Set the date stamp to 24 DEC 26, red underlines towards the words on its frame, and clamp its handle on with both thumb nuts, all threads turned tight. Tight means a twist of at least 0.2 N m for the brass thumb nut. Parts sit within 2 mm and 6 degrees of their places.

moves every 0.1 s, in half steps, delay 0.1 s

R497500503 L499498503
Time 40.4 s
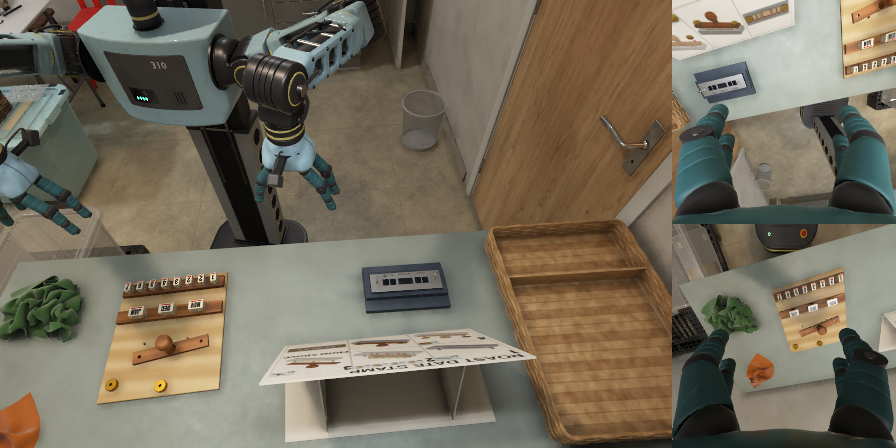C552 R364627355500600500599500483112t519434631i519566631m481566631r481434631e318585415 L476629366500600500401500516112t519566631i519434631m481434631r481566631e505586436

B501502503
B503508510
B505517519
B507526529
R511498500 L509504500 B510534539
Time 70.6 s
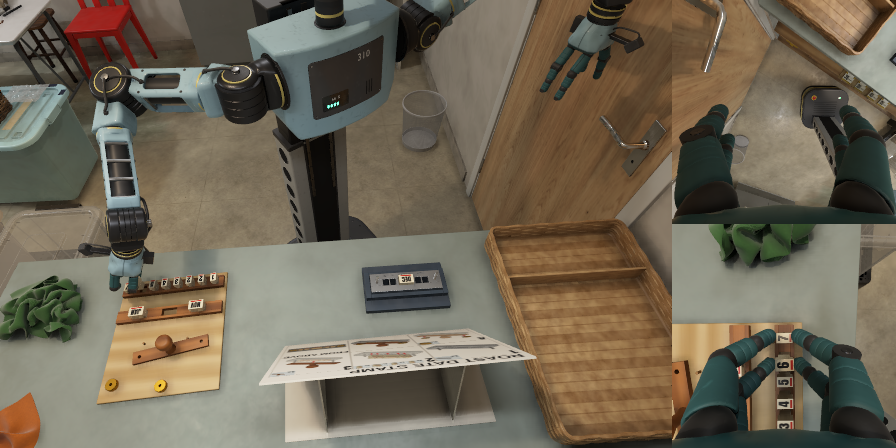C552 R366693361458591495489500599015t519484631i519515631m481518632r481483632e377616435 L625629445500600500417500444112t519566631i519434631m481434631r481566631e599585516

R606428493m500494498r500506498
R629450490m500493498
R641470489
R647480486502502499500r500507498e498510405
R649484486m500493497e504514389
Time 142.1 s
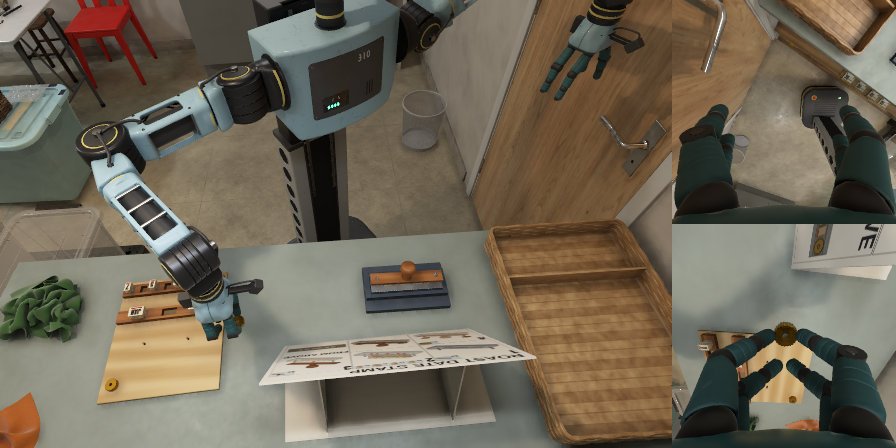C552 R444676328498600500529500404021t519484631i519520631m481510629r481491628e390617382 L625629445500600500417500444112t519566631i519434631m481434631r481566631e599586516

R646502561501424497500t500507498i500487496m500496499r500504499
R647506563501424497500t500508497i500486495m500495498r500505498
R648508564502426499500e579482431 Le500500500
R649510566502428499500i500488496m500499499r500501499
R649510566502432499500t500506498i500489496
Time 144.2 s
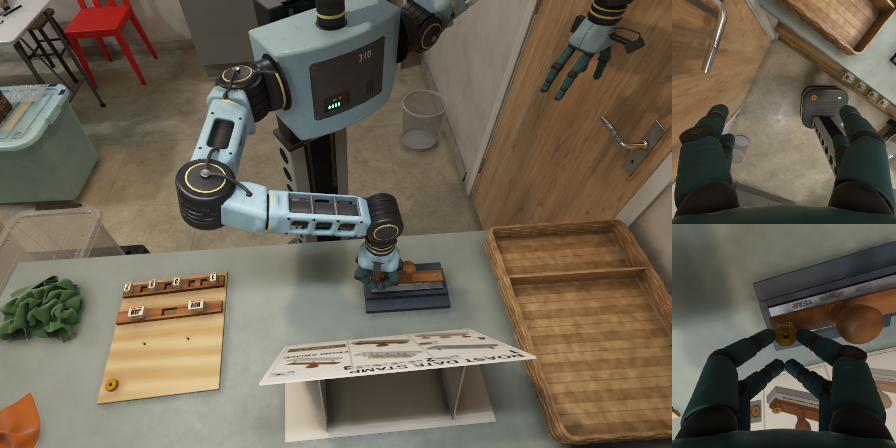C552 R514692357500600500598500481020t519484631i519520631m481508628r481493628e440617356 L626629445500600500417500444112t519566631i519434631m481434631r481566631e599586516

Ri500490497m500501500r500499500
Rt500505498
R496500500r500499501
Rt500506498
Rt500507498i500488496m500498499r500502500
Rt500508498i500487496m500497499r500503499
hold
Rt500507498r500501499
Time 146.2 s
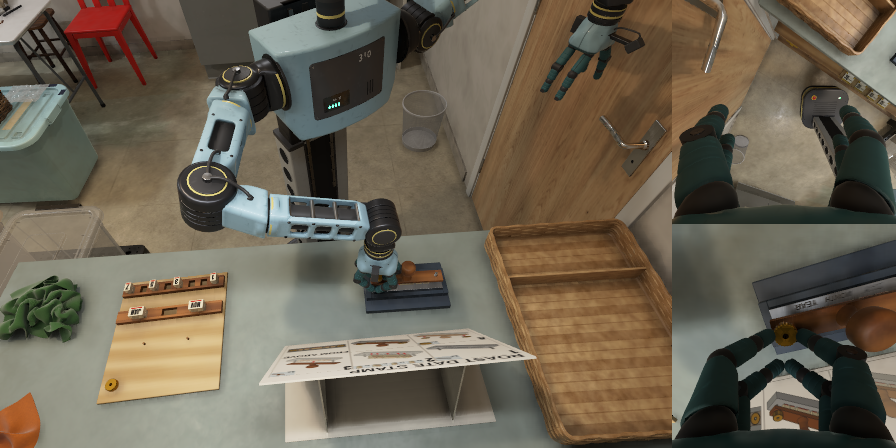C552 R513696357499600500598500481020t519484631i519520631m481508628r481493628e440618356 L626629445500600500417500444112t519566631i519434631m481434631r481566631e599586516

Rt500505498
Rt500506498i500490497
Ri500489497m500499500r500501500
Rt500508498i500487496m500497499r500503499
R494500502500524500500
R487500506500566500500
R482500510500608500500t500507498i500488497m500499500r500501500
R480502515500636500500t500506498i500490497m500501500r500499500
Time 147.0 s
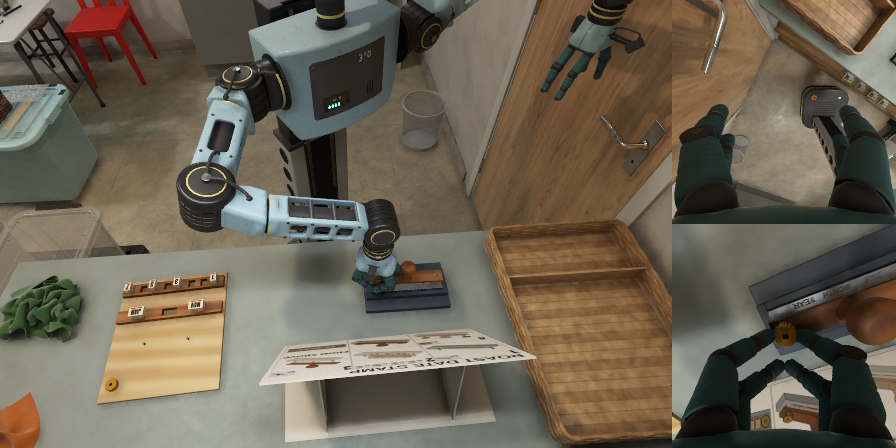C552 R512696357500600500590500457020t518484631i519520631m481508628r481493628e439619356 L626629445500600500417500444112t519566631i519434631m481434631r481566631e599586516

R480502520500646500500t500505498i500491497m500502501r500498501
R484500522500650500500i500492498m500503501r500497501e487500501
R489500524500652500500t500504499i500493498
R494500527500652500500t500504499i500491497m500501500r500499500
R499500527500652500500t500505498i500489496m500499499r500501499
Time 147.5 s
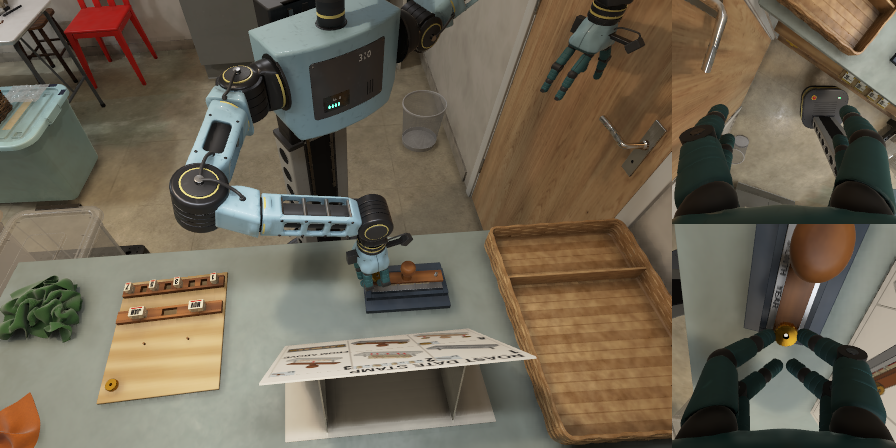C552 R510696361500600500513500401021t518484631i519521631m481510629r481491629e436620356 L626629445500600500417500444112t519566631i519434631m481434631r481566631e599586516

R505500526500652500500t500506498m500498499r500502499
R509500525500652500500i500488496m500498499r500502499
R513500520500652500500t500508498i500486496m500496499r500504499
R516500517500652500500t500508497e519504498
R519500514500652500500m500497499r500503499
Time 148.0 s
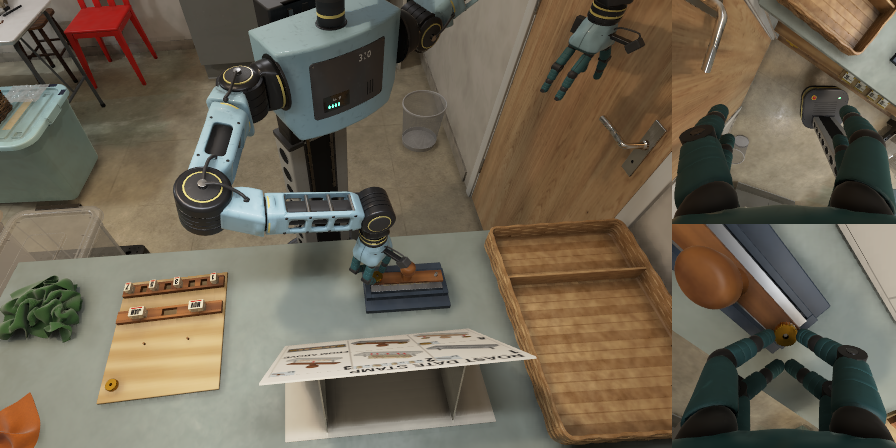C552 R512696365500600500422500437020t518484631i519520631m481507628r481493628e438622356 L626629445500600500417500444112t519566631i519434631m481434631r481566631e599586516

R517500510500626500500t500504499i500493498m500499500r500501500
R511500506500582500500t500500501i500500499m500501500r500499500
R503500503500538500500t500498500i500502500m500503500r500497500
Rt500496500i500504500m500505500r500495500
R494500501500476500500t500494499i500505500m500509501r500490501
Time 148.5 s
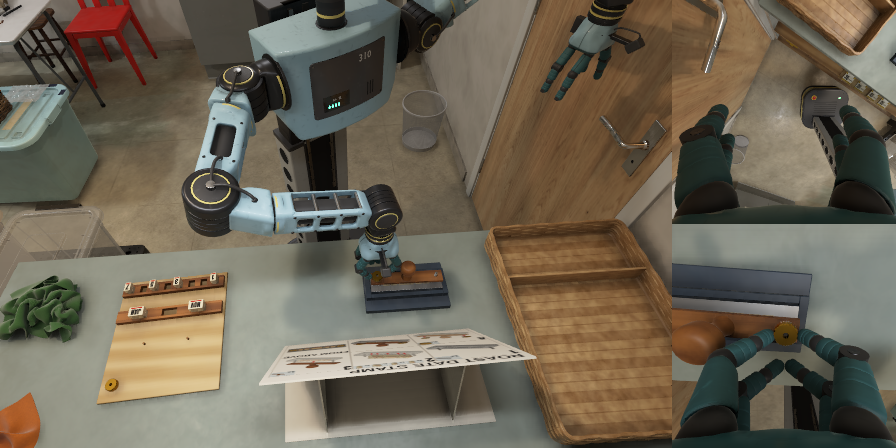C552 R514696367500600500401500488025t518482631i519522631m481510628r481491628e441622356 L626629445500600500417500444112t519566631i519434631m481434631r481566631e599586516

R488498497500432500500i500505500m500510502r500489502
R482498493500390500500t500497500i500499500m500509502r500490502
R480498489500366500500m500507502r500493502
R480500485502356499500
R482500484502354499500r500497501e489488500
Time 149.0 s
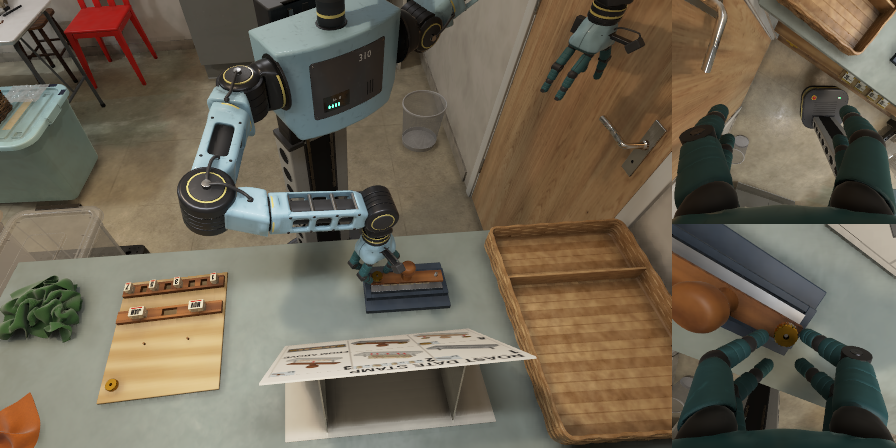C552 R512696365500600500422500438031t518477631i519524631m481521630r481479630e439622356 L626629445500600500417500444112t519566631i519434631m481434631r481566631e599586516

R487500480502352499500
R490498478500352500500
R494498476500350500500
R499498478500350500500
R504498479500350500500t500502499i500497499m500498499r500503499
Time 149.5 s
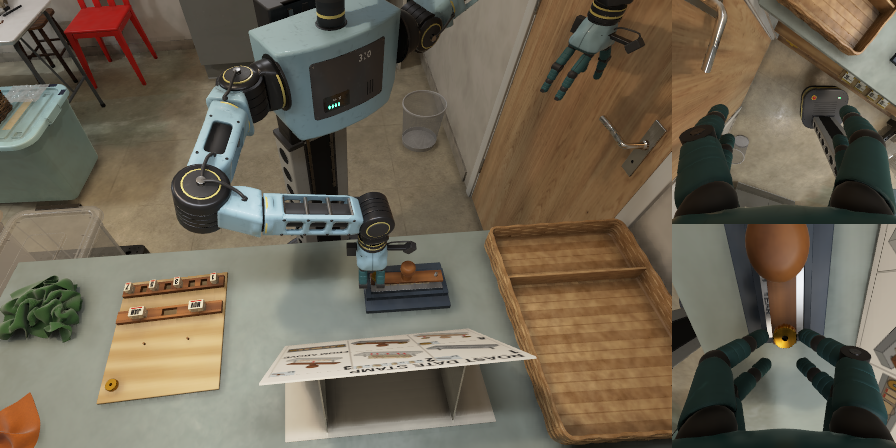C552 R510696361499600500520501402030t518477631i519523631m481522631r481477631e437620356 L626629445500600500417500444112t519566631i519434631m481434631r481566631e599586516

R509498481500352500500t500506498i500492498m500492498r500508498
R512498482500352500500t500502500i500498500m500498500r500502500e514492498
R516498487500352500500t500503500i500494499m500495499r500505499e519494498
R514498492500374500500t500504499i500492497m500493498r500507498e519492498
R509500496500414500500t500506498i500489496m500491497r500509497
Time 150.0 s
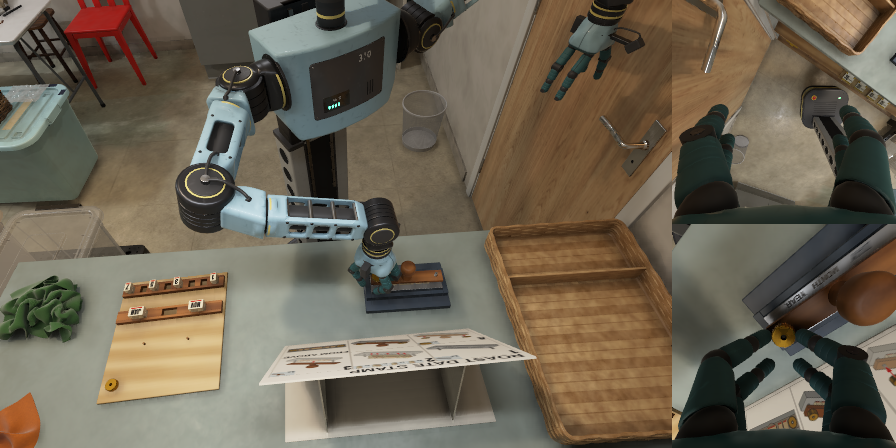C552 R513696357499600500592501462022t518480630i519518630m481516629r481484629e440619356 L626629445500600500417500444112t519566631i519434631m481434631r481566631e599586516

R500500500500478500500t500508498i500489497m500491498r500509498
R491500504500548500500i500489497r500506498
R482498508499602498500
R480500513499634498500t500508498i500488497
R481500517499646498500i500488496e481504502
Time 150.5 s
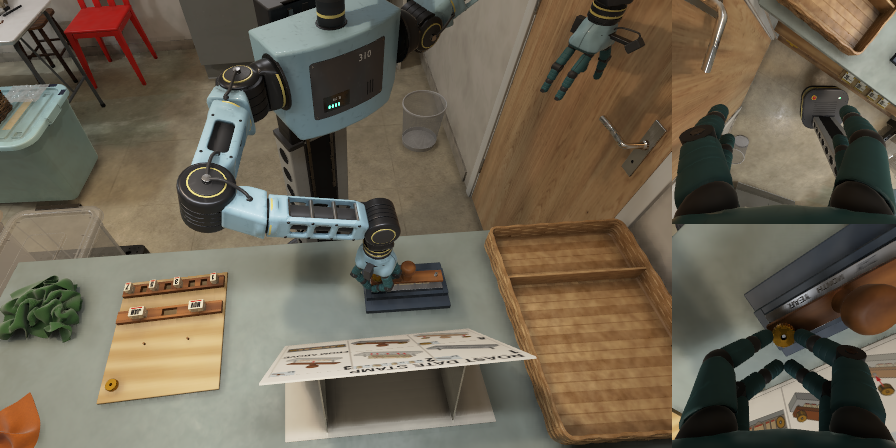C552 R512696358499600500580500440020t518482630i519518630m481507627r481492627e438619356 L626629445500600500417500444112t519566631i519434631m481434631r481566631e599586516

R485500520500650500500e487504501
R490500522500650500500e494502501
R492500523500652500500e498506501
R497500523500652500500e500504500
R501500523500652500500
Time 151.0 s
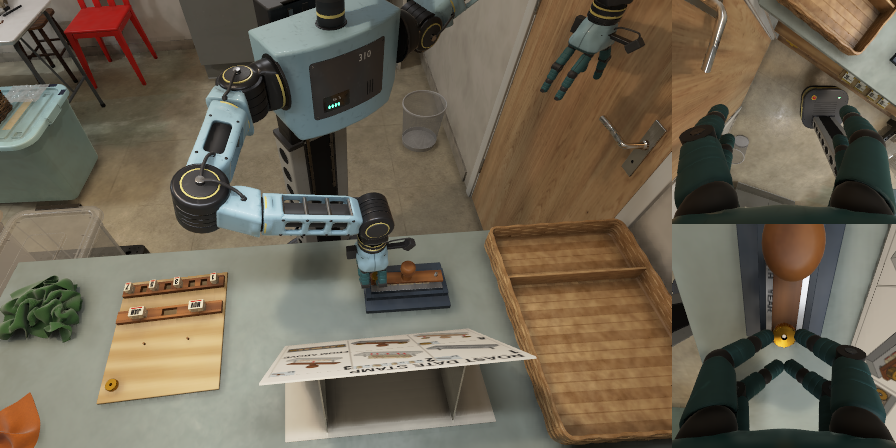C552 R510696362500600500492500400020t518482630i519518631m481507627r481492627e437620356 L626629445500600500417500444112t519566631i519434631m481434631r481566631e599586516

R508500523500652500500
R511500519500652500500
R514500518500652500500
R517500514499652498500
R515500509499626498500t500504499i500493498e517504499
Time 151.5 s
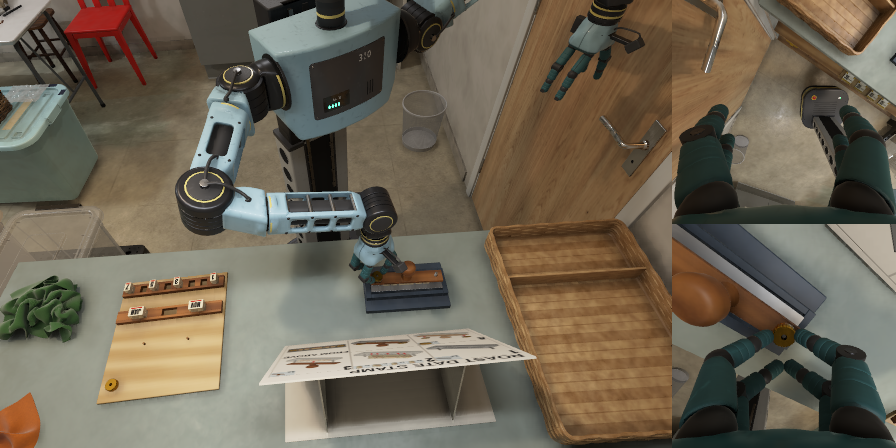C552 R512696365500600500411500455020t518482630i519518631m481507627r481492627e439622356 L626629445500600500417500444112t519566631i519434631m481434631r481566631e599586516

R509498505500582500500t500499500i500499500
R503498503500538500500t500498500i500502500m500502500r500498500
Rt500496500i500504500m500504501r500496501
R494500501500476500500
R488500498500432500500t500499500m500503500r500497500
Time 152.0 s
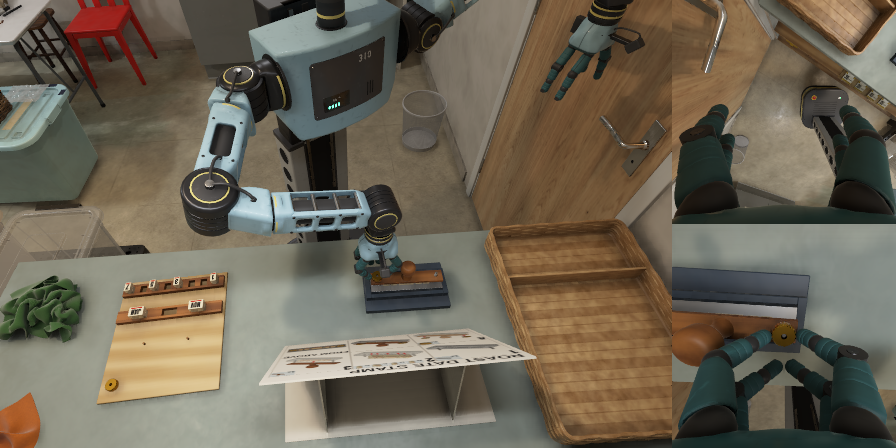C552 R514696366500600500401500488026t518479631i519521631m481510628r481490627e440622356 L626629445500600500417500444112t519566631i519434631m481434631r481566631e599586516

R482500495500390500500m500508502r500493502
R480500489502366499500t500500501m500510502r500491502
R481500486502356499500t500499500m500509502r500491503
R484498483502352499500m500506502r500493502
R488498481500352500500m500504501e496486500
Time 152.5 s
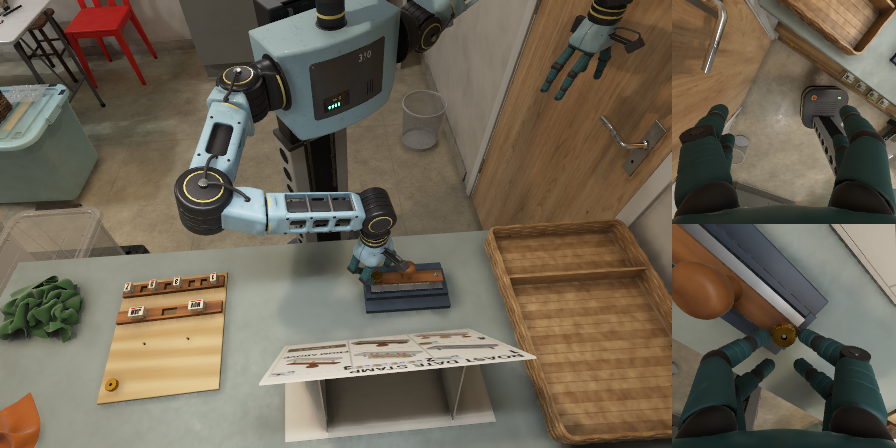C552 R511696364500600501443501418029t518477631i519523631m481520630r481480630e437621356 L626629445500600500417500444112t519566631i519434631m481434631r481566631e599586516

R491498480500352500500
R495498478500352500500
R499500478500352500500
R504500479500350500500t500501500i500498500m500498500r500502500
R509500481500350500500t500504499i500493498m500492498r500507498
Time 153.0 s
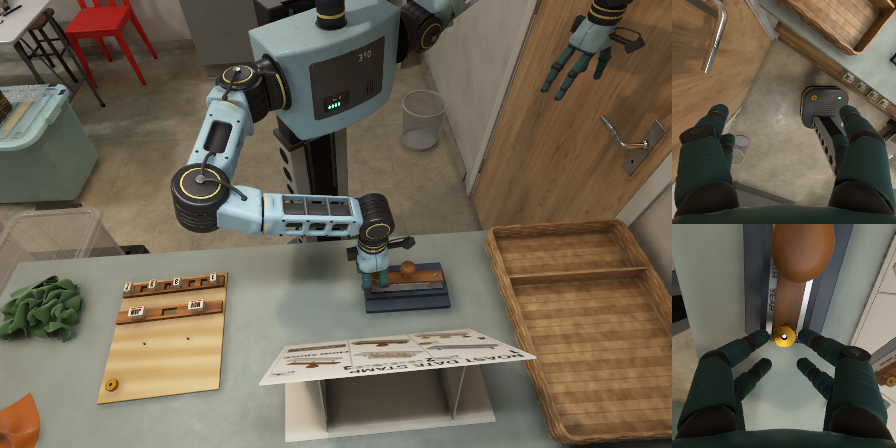C552 R510696360499600500529501404029t518477631i519523631m481522631r481478631e437620356 L626629445500600500417500444112t519566631i519434631m481434631r481566631e599586516

R513498484500350500500t500501500i500498500m500498500r500501500
R516498487500352500500t500504500i500494499m500494499r500505499e519496498
R514498492500376500500t500506499i500490498m500492498r500509498e519492498
R509500496500418500500t500499501i500501501m500503501r500498501
Ri500503501
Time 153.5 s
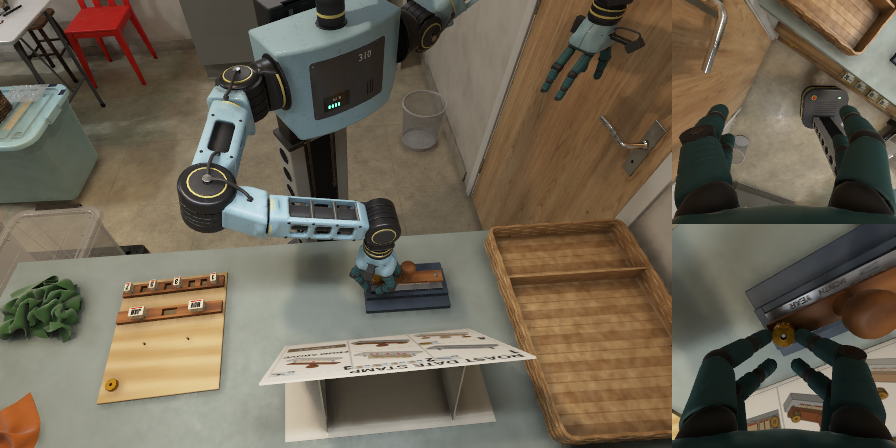C552 R513696357499600500596501472022t518481631i519519631m481514629r481486629e440619356 L626629445500600500417500444112t519566631i519434631m481434631r481566631e599586516

Ri500503501
Ri500502500
Ri500501500
hold
R498498501500498500500t500502499i500497499m500498499r500502499
R498498501500496500500t500506498i500491497m500493498r500507498
R494498502500518500500t500501500i500498500m500499500r500501500
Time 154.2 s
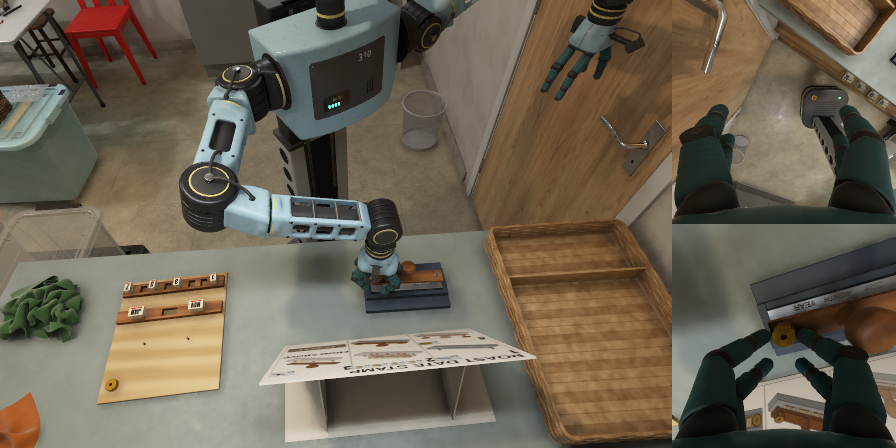C552 R514696357499600500598501479024t518480631i519520631m481520631r481480630e441618356 L626629445500600500417500444112t519566631i519434631m481434631r481566631e599586516

R489498505499564498500t500503499i500495499m500496499r500504499
R482498508499608498500t500506498i500490497m500493498r500507498
R480500513499636498500t500508498i500488496m500490497r500510497
R481500517500646500500
R485500520500650500500t500508498i500487496m500494498r500505498e487504501
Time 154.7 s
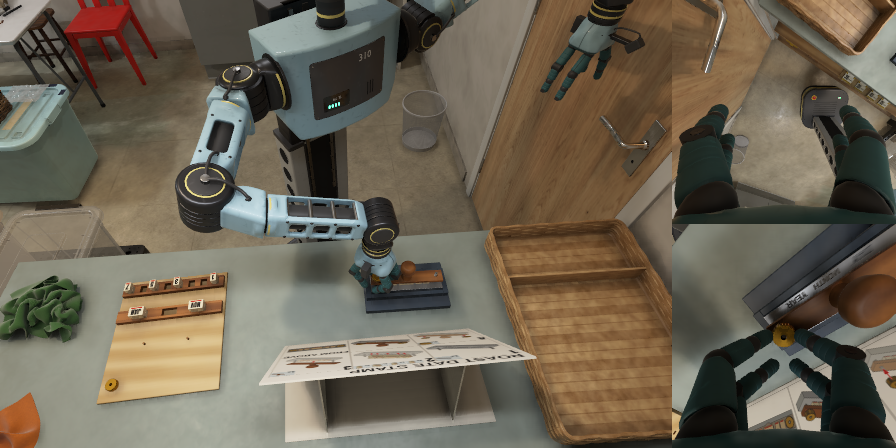C552 R511696358499600500574500433020t518482630i519518631m481510628r481490628e438620356 L626629445500600500417500444112t519566631i519434631m481434631r481566631e599586516

R490498522500650500500e494502501
R492498523500652500500e494504501
R497498523500652500500e500504500
R501500523500652500500e506504499
R508500523500652500500
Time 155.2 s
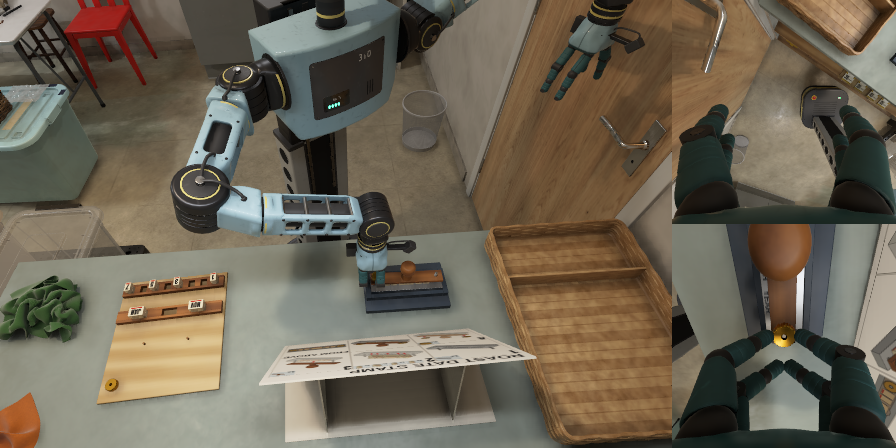C552 R510696362499600500482500402020t518482631i519518631m481507627r481493627e437620356 L626629445500600500417500444112t519566631i519434631m481434631r481566631e599586516

R511500521499652498500
R514500518499652498500
R517500514499650498500
R515498509500626500500t500504499i500493498m500499500
R509498505500582500500t500499500i500500499m500499500r500499500
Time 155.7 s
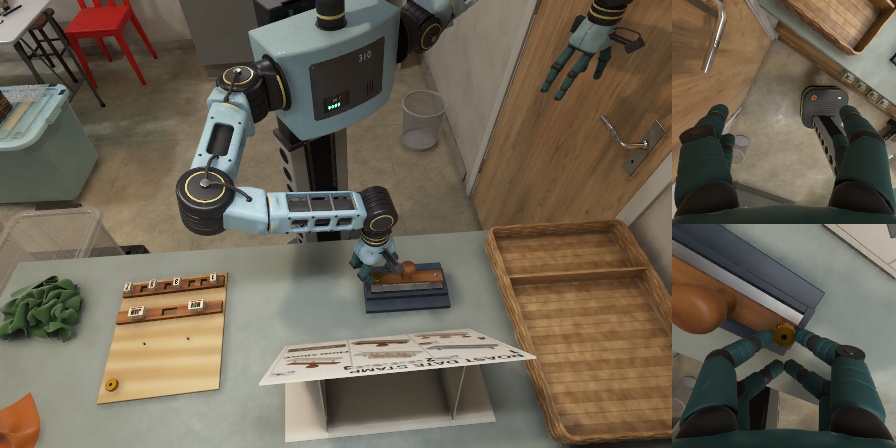C552 R513696366500600500407500463020t518482631i519518631m481507627r481493627e439622356 L626629445500600500417500444112t519566631i519434631m481434631r481566631e599586516

R503498503t500498500i500502500m500502500r500498500
R499500503500512500500t500496500i500504500m500505500r500496500
R494500501500476500500r500496500
R488500497500430500500i500503500
R482498495500390500500i500501500m500508502r500492502e489490500
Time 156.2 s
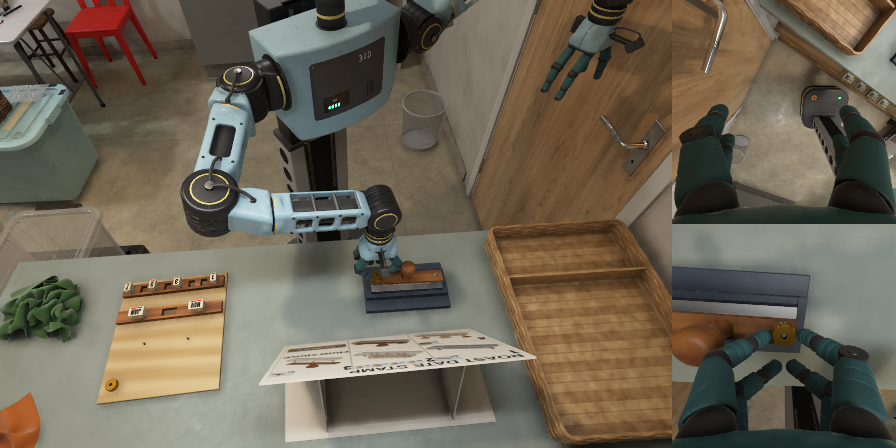C552 R514696366500600500402500482028t518478631i519522631m481511627r481489627e440623356 L626629445500600500417500444112t519566631i519434631m481434631r481566631e599586516

R481498491500366500500m500509503r500491503e485488500
R481498486502356499500m500509503r500491503e485484500
R482500484502354499500m500506502
R487500480502352499500t501500500m500504501
R491500480500352500500r500498501
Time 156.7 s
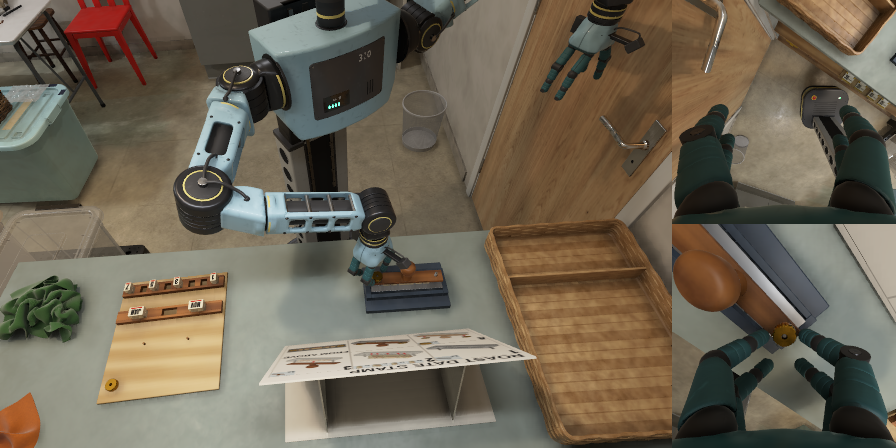C552 R511696364500600501452501412030t518477631i519523631m481521630r481479630e437620356 L626629445500600500417500444112t519566631i519434631m481434631r481566631e599586516

R495500478500350500500
R501498478500350500500
R504498479500352500500t500502500i500496499m500497500r500502500e508492499
R509498481500352500500t500505499i500491498m500492498r500508498e514490498
R513500484500352500500t500502500i500497500m500498500r500502500e514492498
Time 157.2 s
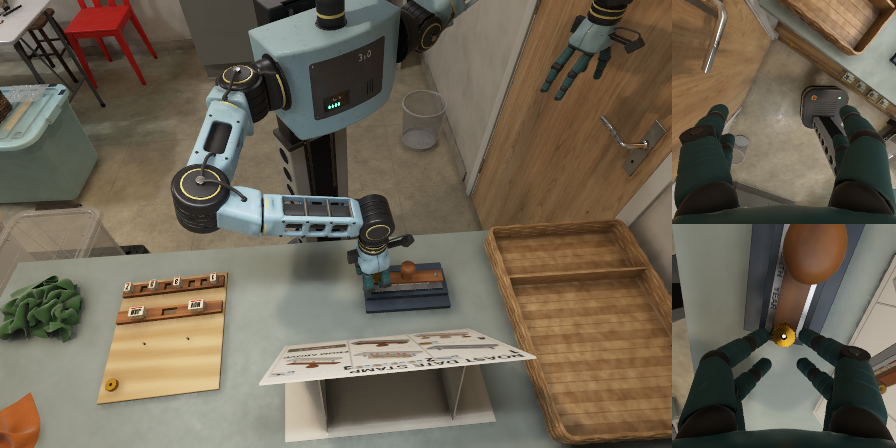C552 R511696359499600500548501412027t519478631i519521631m481521631r481478631e437619356 L626629445500600500417500444112t519566631i519434631m481434631r481566631e599586516

R516500487500350500500t500500501i500501501m500501501r500499501e519496498
R515500494500372500500t499500500i500499500m500501501r500499501e519496498
R509498496500414500500t500504499i500494498m500495499r500505499
R500498500500478500500t500508497i500488496m500488496r500512496
R491498504500548500500t500508498i500487496m500488496r500513496
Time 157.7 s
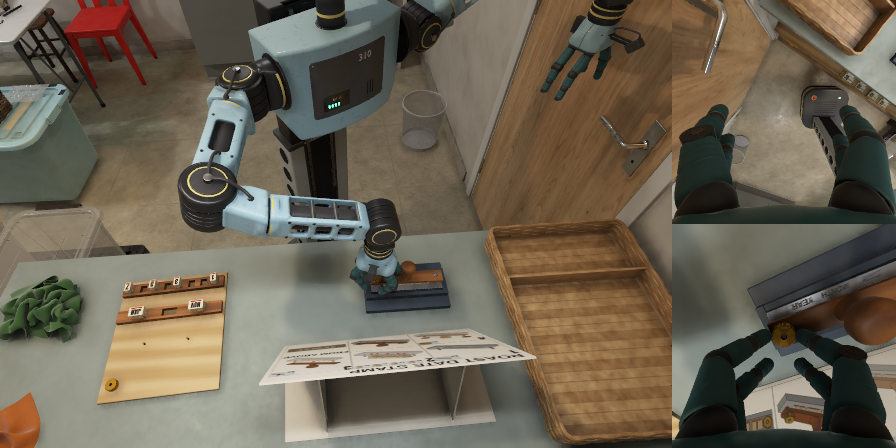C552 R513696357499600500597501476022t519481631i519519631m481517630r481483630e440618356 L626629445500600500417500444112t519566631i519434631m481434631r481566631e599586516

R483498507499602498500t500508498i500487496m500491497
R481498512499634498500i500487496
R481498517499646498500
R485498520500650500500e487504501
R488498523500652500500e494500501
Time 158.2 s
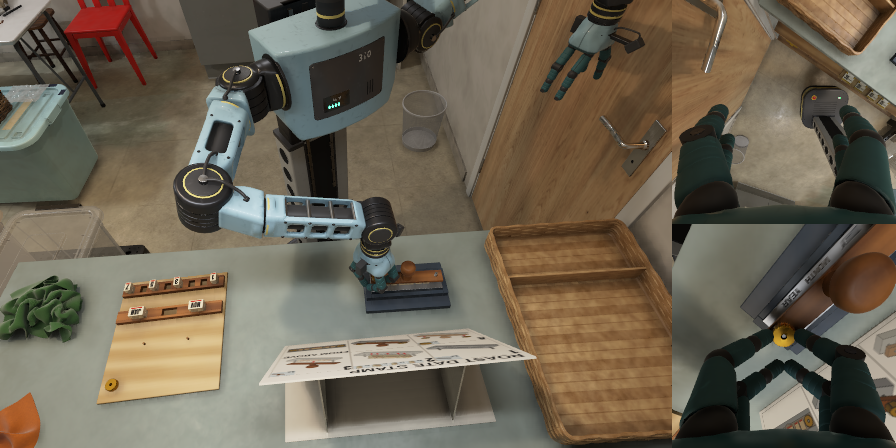C552 R511696359500600500559500420020t519482631i519518631m481507627r481493627e437620356 L625629445500600500417500444112t519566631i519434631m481434631r481566631e599586516

R492500523500652500500
R498498525500652500500
R501498523500652500500
R508498523500652500500
R511498519500652500500
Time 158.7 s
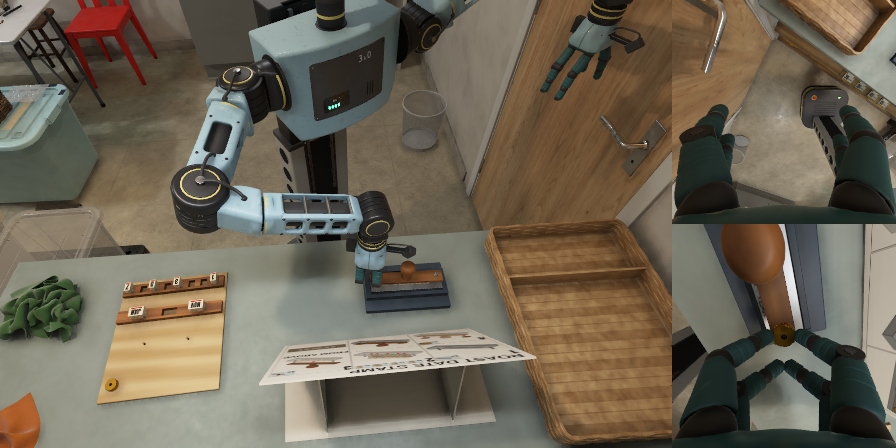C552 R510696363499600500463500407020t519482631i519518631m481507627r481493627e437621356 L626629445500600500417500444112t519566631i519434631m481434631r481566631e599586516

R514500518499652498500
R517498514499652498500e517506499
R516498511499626498500t500504499i500493498m500499500r500501500e517502499
R511498504500582500500t500499500i500500499m500501500r500499500
R503498503500538500500t500498500i500502500m500502500r500498500
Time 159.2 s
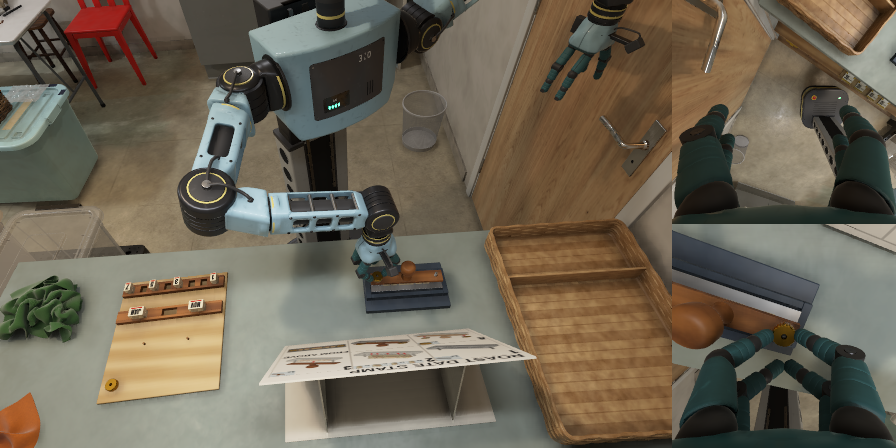C552 R513696366500600500402500478021t519482631i519519631m481507627r481493627e440622356 L626629445500600500417500444112t519566631i519434631m481434631r481566631e599586516

Rt500496500i500504500m500504500r500496500
R494500501500476500500t500496500m500504500r500496500
R488500497500432500500t500498500
R482500495500390500500m500508502r500492502
R481500491500366500500m500509503r500491503
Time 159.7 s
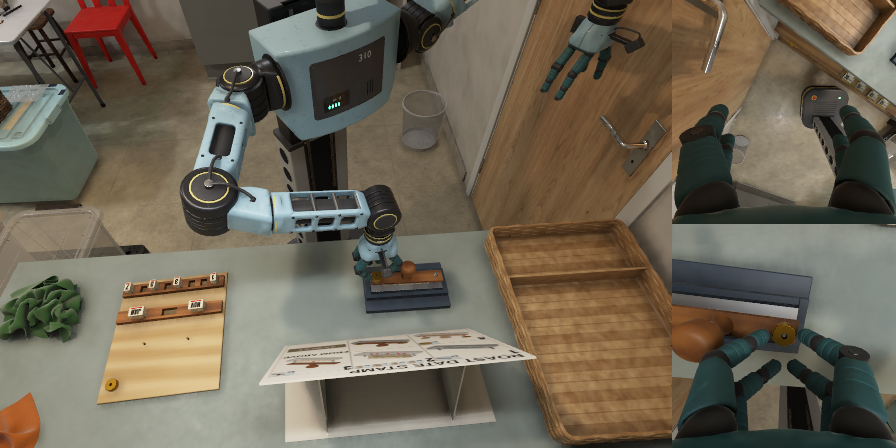C552 R513696366500600501405500470029t518477631i519523631m481512627r481488627e439622356 L626629445500600500417500444112t519566631i519434631m481434631r481566631e599586516

R479500487500356500500m500509503r500491503
R482498484500354500500m500506502r500494502
R488498481500352500500m500504501r500496501e491486500
R491498480500352500500
R497500477500350500500
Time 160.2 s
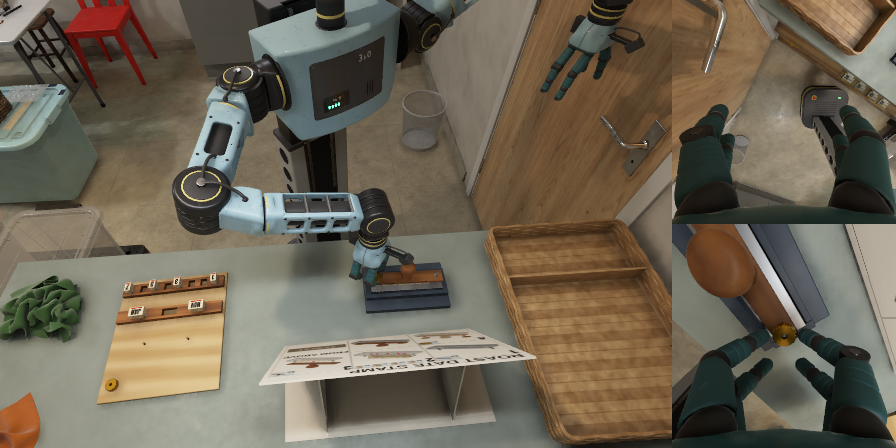C552 R510696363500600500470500405029t518477631i519523631m481522631r481478631e437620356 L626629445500600500417500444112t519566631i519434631m481434631r481566631e599586516

R499500478500350500500
R506500478500350500500t500502499i500496499m500497499r500503499
R509498481500352500500t500505499i500491498m500492498r500508498
R513498484500352500500t500501500i500497500m500498500r500502500e519494498
R516498487500352500500t500503499i500494498m500495499r500505499e519494498
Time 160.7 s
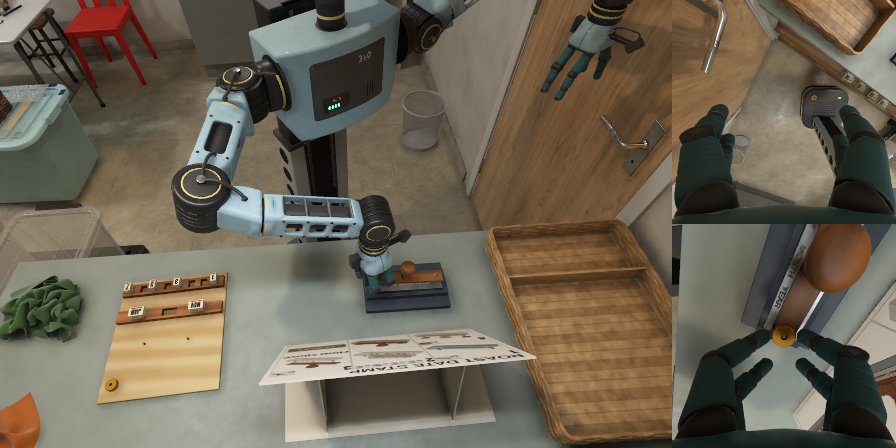C552 R511696359500600500564500423023t518480630i519519630m481518630r481482630e438619356 L626629445500600500417500444112t519566631i519434631m481434631r481566631e599586516

R514500492500374500500t500499501i500502501m500503502r500497502e519492498
R509500496500418500500t500499501i500503501r500497501
hold
Rm500502500
R498498501500496500500i500501500
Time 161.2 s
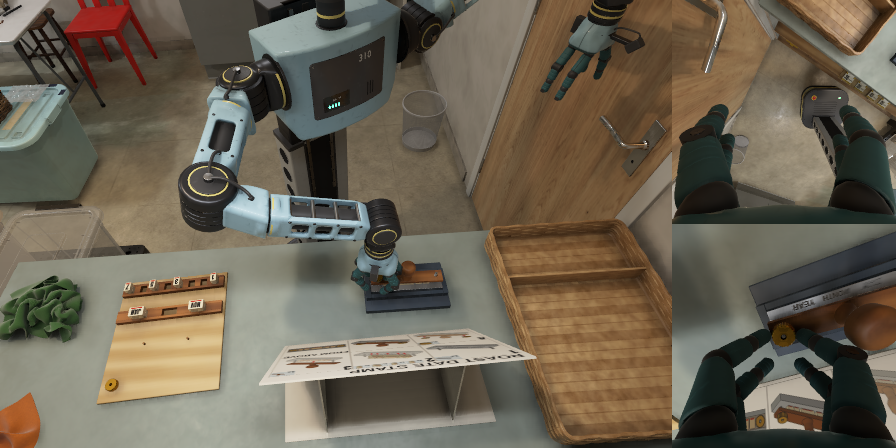C552 R514696357500600500598500478026t519479631i519521631m481520631r481480631e440618356 L626629445500600500417500444112t519566631i519434631m481434631r481566631e599586516

Ri500499500
Ri500499500
hold
R498500501500498500500t500505500i500495500m500496500r500505500
R498500501500496500500
R494500502500518500500m500496500r500504500
R489500505500564500500t500503499i500495498m500497499r500503499
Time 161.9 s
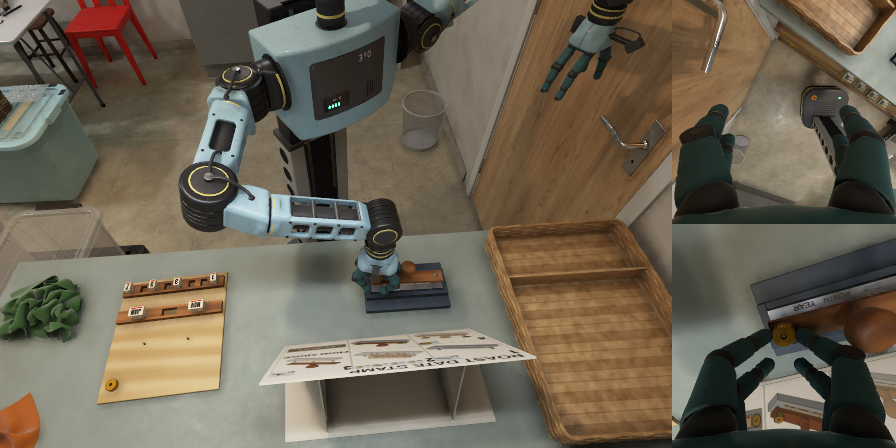C552 R514696357499600500598501480022t519481632i519519632m481518631r481483631e440618356 L626629445500600500417500444112t519566631i519434631m481434631r481566631e599586516

R483500507500606500500t500506497i500489496m500493497r500507497
R481500512500634500500t500508497i500487495m500491496r500509496
R481500517500646500500t500508497
R485498520500650500500i500487495m500495498r500505498
R488498523500652500500e494500501
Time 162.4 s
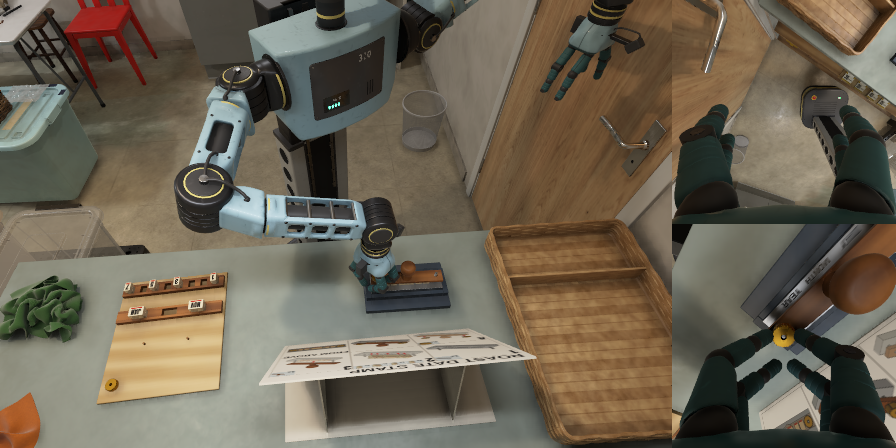C552 R511696359499600500559501420020t518482631i519518631m481509627r481492627e437620356 L626629445500600500417500444112t519566631i519434631m481434631r481566631e599586516

R492498523500652500500
R497498523500652500500
R501498523500652500500
R506498524500652500500
R511498521500652500500
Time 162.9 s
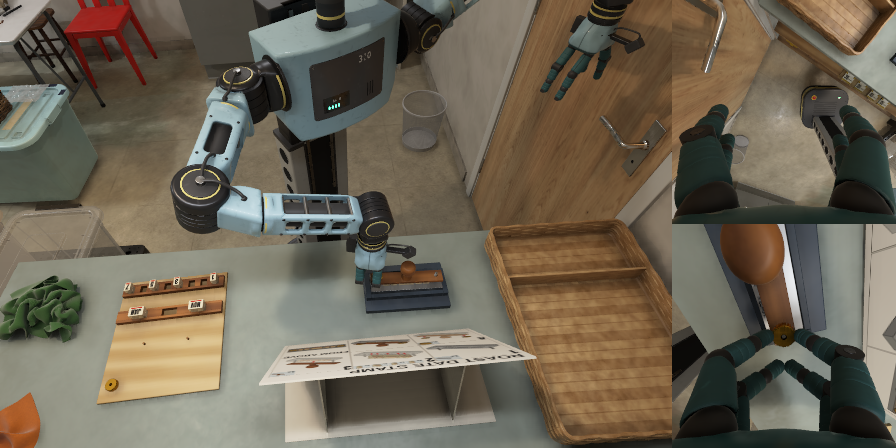C552 R510696363500600501463501407020t518482631i519518631m481508627r481493627e437621356 L626629445500600500417500444112t519566631i519434631m481434631r481566631e599586516

R514498518500652500500
R517498514500652500500e517508499
R516498511500626500500t500504499i500493498e517504499
R509498507500582500500t501500500i500499500
R503498503498538501500t500498500i500502500m500502500r500498500
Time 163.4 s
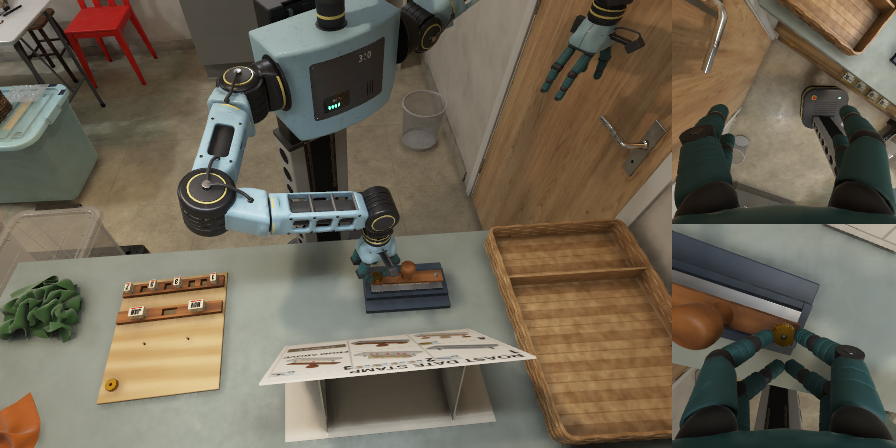C552 R513696366500600501402500478021t518482631i519518631m481508627r481493627e440622356 L626629445500600500417500444112t519566631i519434631m481434631r481566631e599586516

Rt500496500i500504500m500505501r500495501
R494500501499476498500t500496500
R488500498499432498500t500498500m500505501r500495501
R482500495500390500500m500507502r500492502
R480500489500366500500m500508503r500491503
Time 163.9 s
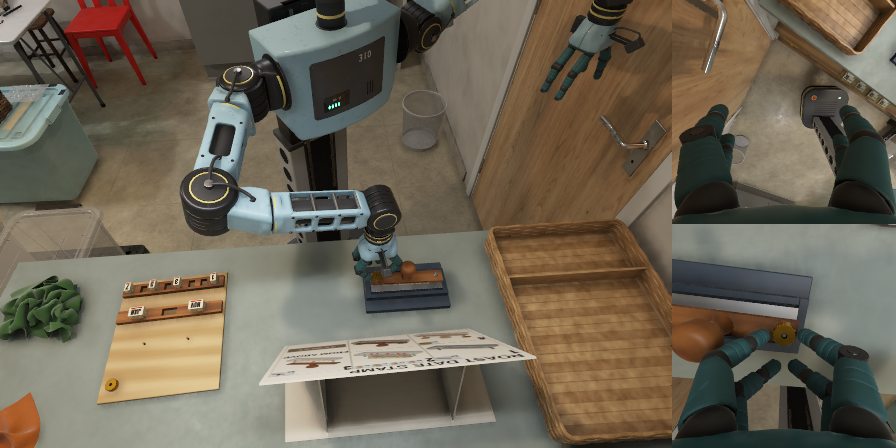C552 R513696366500600500405500470029t519477631i519522631m481513628r481488628e439622356 L626629445500600500417500444112t519566631i519434631m481434631r481566631e599586516

R481500486500356500500m500508503r500492503
R484498483500354500500r500494502e489488500
R488498481500352500500m500504501e496484500
R490498478500352500500t500499500
R495500478500350500500
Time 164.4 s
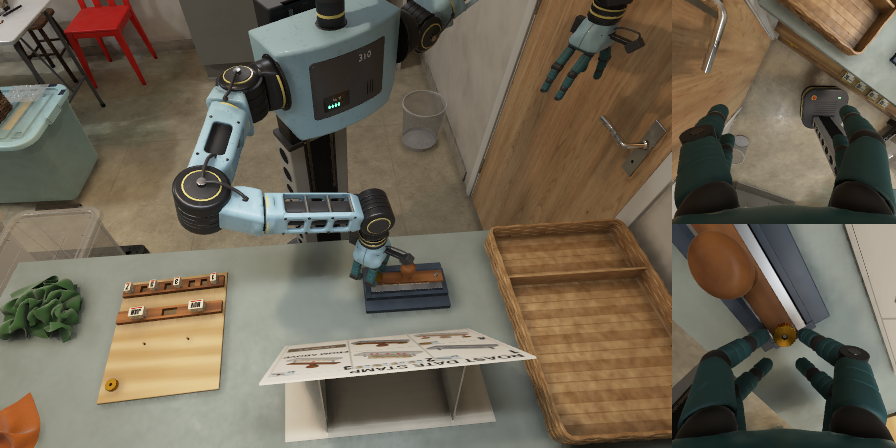C552 R510696363500600500470500405029t519477631i519523631m481522631r481478631e437620356 L626629445500600500417500444112t519566631i519434631m481434631r481566631e599586516

R499500478500350500500r500499500
R504500479500350500500t500503499i500495499m500496499r500504499
R509498481500352500500t500506498i500490497m500491497r500509497
R513498484500352500500t500502500i500497499m500497499r500503499
R516498487500352500500t500503500i500494498m500495499r500506499
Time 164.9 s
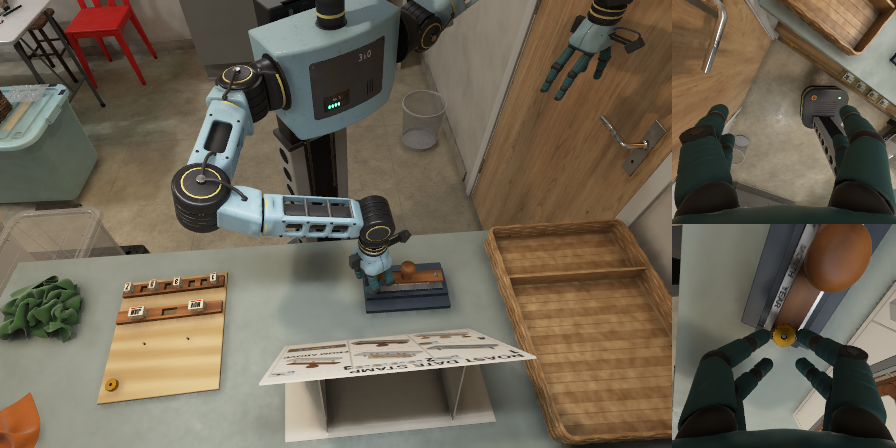C552 R511696358500600500564500423022t519480630i519519630m481518630r481483630e438619356 L626629445500600500417500444112t519566631i519434631m481434631r481566631e599586516

R515498494500374500500t500506499i500490497m500492498r500508498
R509500496500414500500t500507498i500488496m500491497r500509497
R500500500500478500500t500508497i500487496m500491497r500509497e506494499
R491500504500548500500
R482498510500602500500t500507498
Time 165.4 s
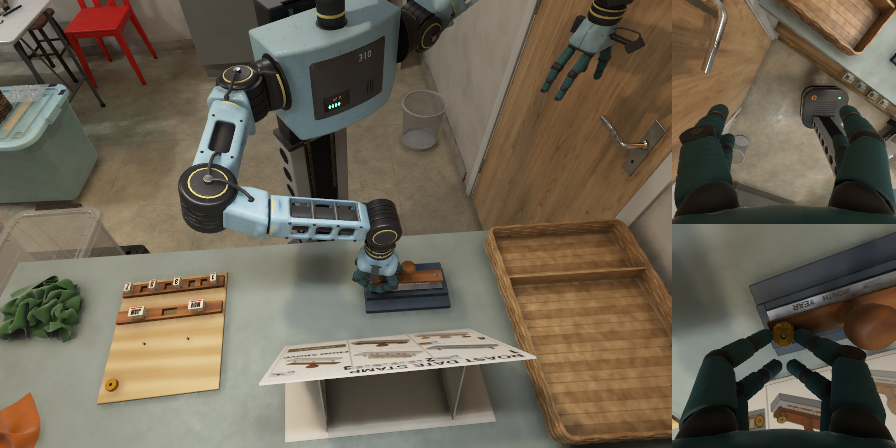C552 R513696357499600500597501476020t519482630i519518630m481509627r481491627e440619356 L626629445500600500417500444112t519566631i519434631m481434631r481566631e599586516

R480500513500634500500m500499500
R481500517500646500500m500499500r500501500
R485500520500650500500e487504501
R488500523500650500500e494502501
R493500525500650500500
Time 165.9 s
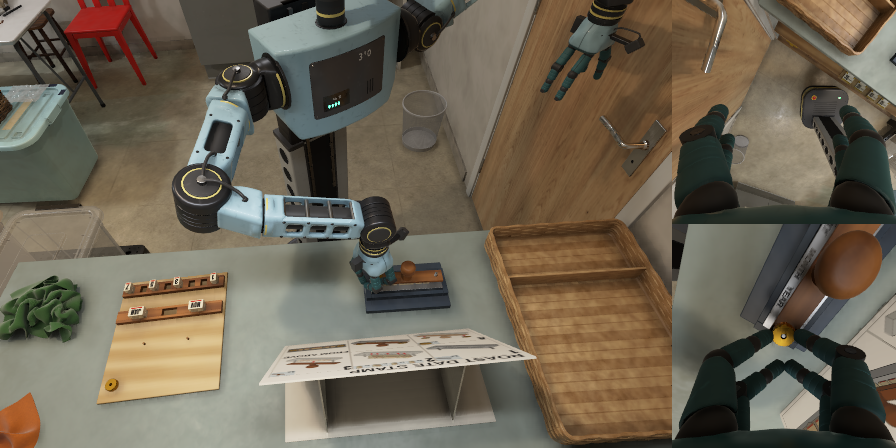C552 R510696360500600500542501409020t518482630i519518630m481508627r481493627e437619356 L626629445500600500417500444112t519566631i519434631m481434631r481566631e599586516

R498500525500652500500
R502500525500652500500
R508500523500652500500
R511500521500652500500
R514500518500652500500e517508499
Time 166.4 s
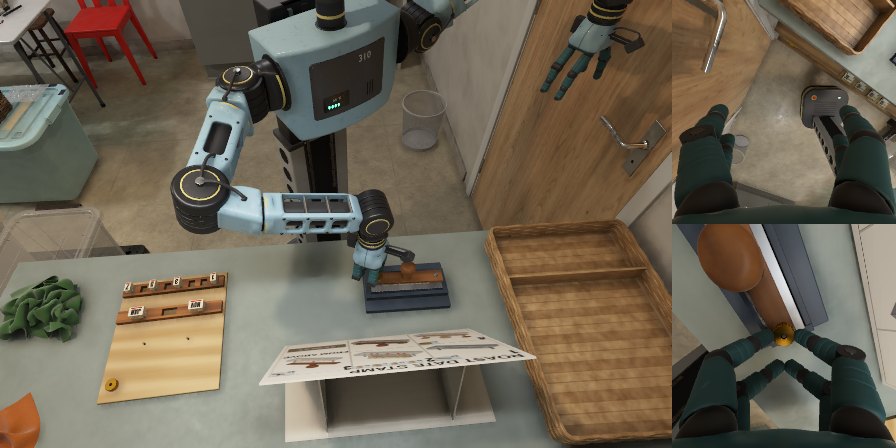C552 R511696364500600501445500417020t518482630i519518630m481508627r481493627e437621356 L625629445500600500417500444112t519566631i519434631m481434631r481566631e599586516

R519500514500652500500e519504498
R517500508500626500500t500504499i500493498
R511500504500582500500t500500499i500501500m500501500r500499500
R503498503500538500500t500498500i500502500m500502500r500498500
Rt500496500i500504500m500504500r500496500
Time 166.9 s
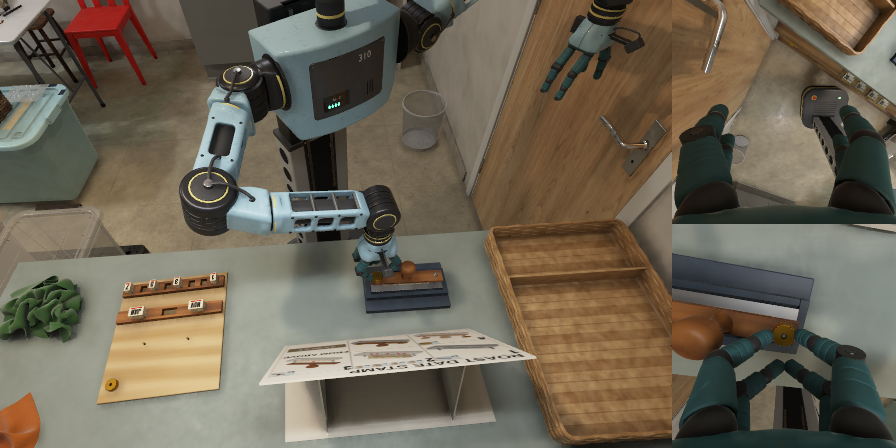C552 R514696366500600500401500485022t518481630i519519631m481508627r481493627e440622356 L626629445500600500417500444112t519566631i519434631m481434631r481566631e599586516

R494500501500476500500
R488500498500432500500t500499500
R482500495500390500500m500507502r500492502
R481498491500366500500t500500501m500509503r500490503
R479498487500356500500t500499501m500509503r500490503
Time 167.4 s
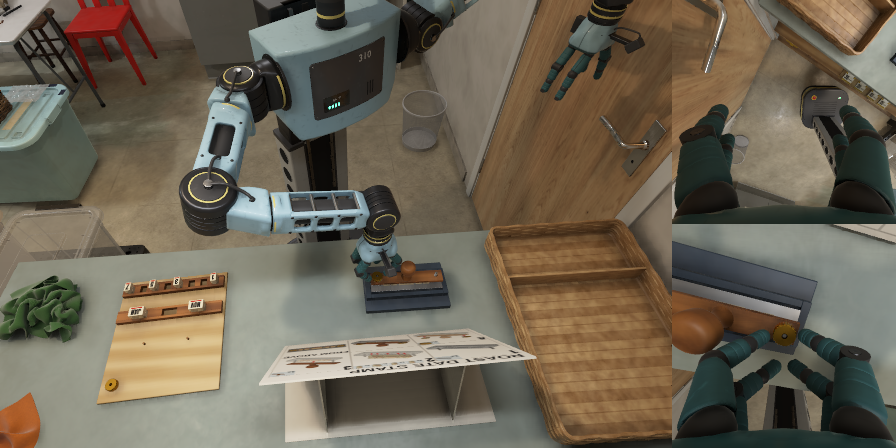C552 R513696366500600500407500462028t518478630i519523631m481512627r481488628e439622356 L626629445500600500417500444112t519566631i519434631m481434631r481566631e599586516

R482498484502352499500m500507502r500493502e489486500
R487500480502352499500
R492500477500352500500
R495500478500352500500
R499498478500352500500
